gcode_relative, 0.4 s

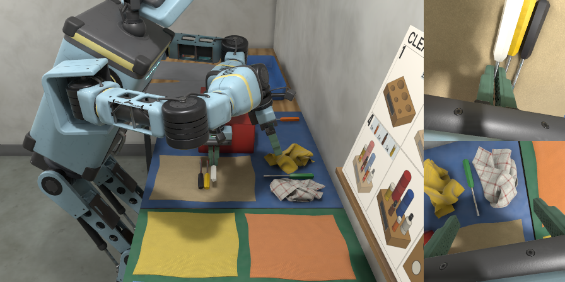R 558 -126 175, 35 4 -94, 15 -99 1, 110. L 369 -54 45, -1 0 -100, -99 -14 1, 5. Base. Camera 528 -1213 769, -12 87 -48, 99 14 0

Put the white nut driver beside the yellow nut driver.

T2 G91 G1 X-0.4 Y-0.2 Z-11.8 A0.0 B0.0 C0.0 S0.0
